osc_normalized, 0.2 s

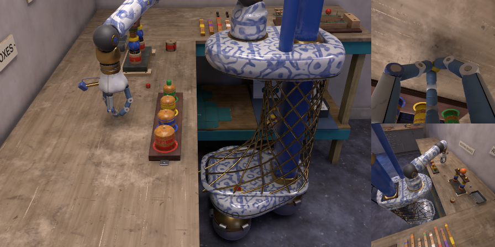R 518 429 884, 0 0 -100, -12 -99 0, 8, tips 0 -10 142, 12 4 145, -13 4 144. Base. Camera 252 1452 1517, 4 -83 -55, -100 -3 -2

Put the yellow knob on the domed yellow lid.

[0.001, 0.003, 0.036, 0.027, -0.007, -0.014, 1.00, 0.000, 0.000, 0.000, 0.000, 0.000, 0.000, 0.000, 0.000, 0.000, 0.000, 0.000, 0.000]
